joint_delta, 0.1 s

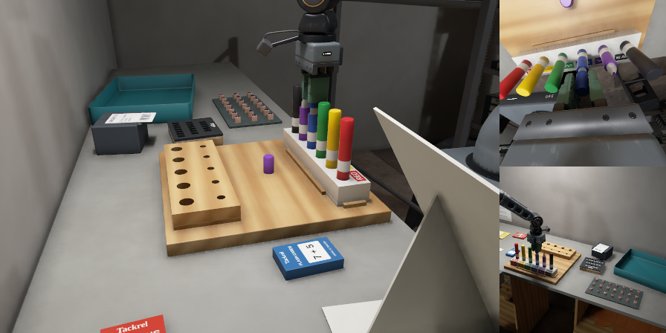R joints 35 9 121 0 50 -39, 358 -211 176, 0 0 -100, 7 -100 0, 21. Torso joints 464. Base. Camera 610 550 386, -14 -90 -42, -99 16 -2

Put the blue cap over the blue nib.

R500515509500476500479 B500500500
